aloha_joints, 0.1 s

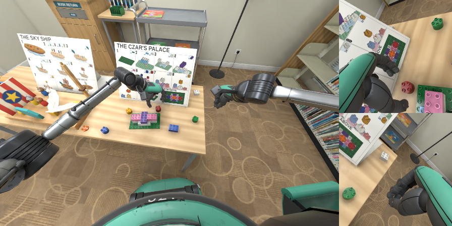R joints 94 84 -101 135 -138 64 -108, 438 -272 134, 0 0 -100, 99 -14 0, 0, tips 15 41 124, 24 50 125, 6 50 125, -10 41 60, -21 40 55. L joints 55 27 -55 92 60 -65 -13, 529 6 80, 0 0 -100, -49 87 0, 58, tips 15 -10 124, 24 -83 125, 6 -83 125, -10 -41 65, -22 -39 59. Torso joints 229. Base. Camera 139 -9 529, 57 -8 -82, -12 -99 2
[0.962, 0.479, -0.957, 1.604, 1.051, -1.128, -0.226, 0.61, 0.015, -0.010, 0.124, 0.024, -0.083, 0.125, 0.006, -0.083, 0.125, -0.010, -0.041, 0.065, -0.022, -0.039, 0.059, 1.638, 1.458, -1.769, 2.352, -2.401, 1.117, -1.879, 0.00, 0.015, 0.041, 0.124, 0.024, 0.050, 0.125, 0.006, 0.050, 0.125, -0.010, 0.041, 0.060, -0.021, 0.040, 0.055, 0.229, 0.000, 0.000, 0.000]

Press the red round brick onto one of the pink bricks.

[0.984, 0.430, -0.965, 1.466, 1.175, -1.120, -0.460, 0.61, 0.014, -0.009, 0.124, 0.023, -0.083, 0.125, 0.006, -0.083, 0.125, -0.010, -0.040, 0.066, -0.021, -0.039, 0.059, 1.638, 1.459, -1.769, 2.354, -2.401, 1.118, -1.879, 0.00, 0.014, 0.044, 0.123, 0.023, 0.049, 0.125, 0.006, 0.048, 0.124, -0.010, 0.042, 0.060, -0.021, 0.040, 0.055, 0.229, 0.000, 0.000, 0.000]
